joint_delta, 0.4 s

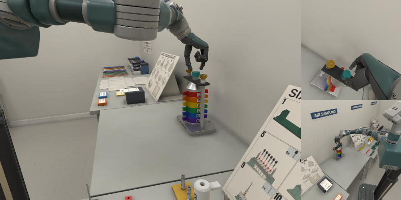R joints 70 59 -69 99 47 -78 65, 611 -306 259, 0 0 -100, 90 -44 0, 18, tips 15 24 124, 15 69 125, 7 44 74, -10 40 66, -21 39 60. Torso joints 752. Base. Camera -11 -833 388, 56 77 -31, 80 -60 -5

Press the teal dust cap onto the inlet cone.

R499500500500499502501491t500506500i500492500m500500500r500500500l501500500 B500500500
